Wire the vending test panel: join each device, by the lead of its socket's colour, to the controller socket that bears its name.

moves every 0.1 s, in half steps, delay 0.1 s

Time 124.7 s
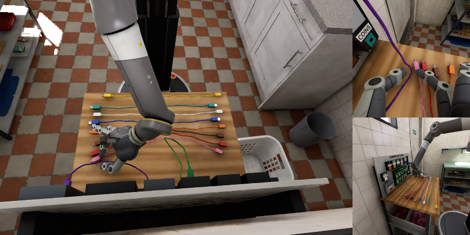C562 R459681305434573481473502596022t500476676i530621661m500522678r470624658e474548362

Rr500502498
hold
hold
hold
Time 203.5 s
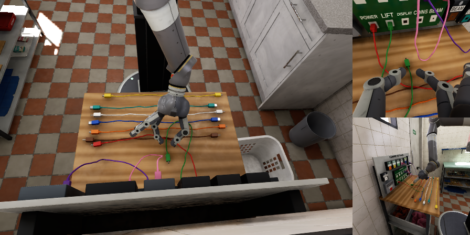C562 R514677321489573433402501518024t500475676i530624657m500522678r470622659e488533361

R505526459500498498500
R506530465
R503528473500498500500
R502528488
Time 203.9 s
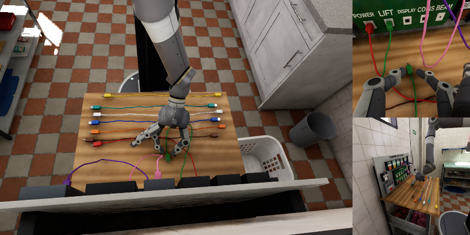C562 R515683313490573433401502517024t500475676i530624657m500522678r470622659e489538360

R501526496
R500520500
R498512502t500505500m500496500r500502498
R494512503t500506500m500495500
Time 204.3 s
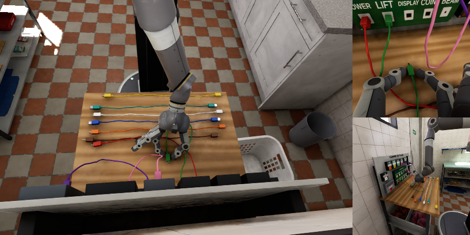C562 R516687312489573433401500516024t500475676i530624657m500522678r470624658e491543359

R490510503m500495500
R488510504t500507500m500495500
Rt500507499m500495500
Rt500507499m500494500
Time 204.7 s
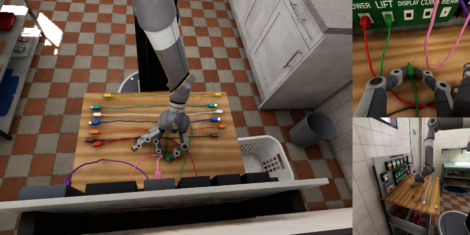C562 R516687312489573433401500516015t500478677i530624657m500517678r470623658e491543359

Rt500506497i500499501m500493497r500501499
Rt500512495i500494505m500483492r500498502
Rt500519492i500493506m500473486r500494505
Rt500520491i500492506m500473486r500490508
